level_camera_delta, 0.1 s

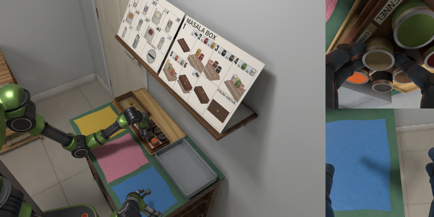R -65 1209 536, 48 82 31, 55 0 -84, 126, tips 0 -75 146, 12 74 147, -12 74 147. L -88 1287 1010, 27 96 -11, 37 0 93, 35, tips 0 26 145, 12 -26 146, -12 -25 146. Base. Camera 1343, 0 72 69, 100 0 0

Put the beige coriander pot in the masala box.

R500500500 L500500500500500500504t500502500i500497500m500497500
